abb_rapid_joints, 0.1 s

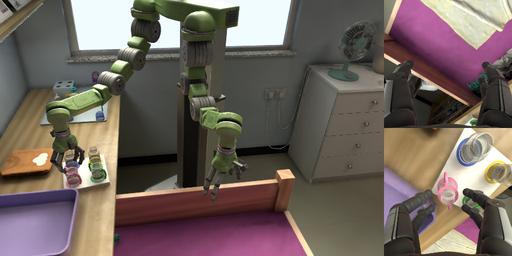R joints -23 50 5 42 140 119 -31, 630 40 122, 0 0 -100, -97 -24 0, 58, tips 18 -37 146, 18 37 147, -18 36 146, -18 -36 147. L joints 65 -18 83 50 115 154 -123, 253 569 193, 0 0 -100, 99 13 0, 126, tips 18 74 147, 18 -74 147, -18 -74 147, -18 74 147. Torso joints 723. Base. Camera 889 1141 977, -54 -64 -54, -78 63 3
T_ROB_R: MoveAbsJ [-23.4,50.3,4.6,42.1,139.6,119.1,-31.0], vmax, fine, tool0;
T_ROB_R: g_MoveTo 58.0;
T_ROB_R: Set_thumb [18.3,-37.2,146.3];
T_ROB_R: Set_index [18.4,36.8,146.5];
T_ROB_R: Set_middle [-18.4,36.4,146.3];
T_ROB_R: Set_ring [-18.4,-36.3,146.5];
T_ROB_L: MoveAbsJ [65.2,-17.9,82.6,50.4,115.1,153.7,-122.7], vmax, fine, tool0;
T_ROB_L: g_MoveTo 126.1;
T_ROB_L: Set_thumb [18.4,74.0,146.6];
T_ROB_L: Set_index [18.4,-74.1,146.5];
T_ROB_L: Set_middle [-18.4,-74.1,146.5];
T_ROB_L: Set_ring [-18.4,74.1,146.5];
Set_torso [722.8];
Set_base [0.0,0.0,0.0];

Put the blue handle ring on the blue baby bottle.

T_ROB_R: MoveAbsJ [-21.6,42.5,13.7,49.1,131.1,132.7,-38.3], vmax, fine, tool0;
T_ROB_R: g_MoveTo 67.7;
T_ROB_R: Set_thumb [18.3,-41.8,146.2];
T_ROB_R: Set_index [18.4,42.0,146.4];
T_ROB_R: Set_middle [-18.4,42.1,146.1];
T_ROB_R: Set_ring [-18.4,-42.0,146.4];
T_ROB_L: MoveAbsJ [65.2,-18.0,82.7,50.5,115.0,153.7,-122.7], vmax, fine, tool0;
Set_base [0.1,-0.1,0.0];
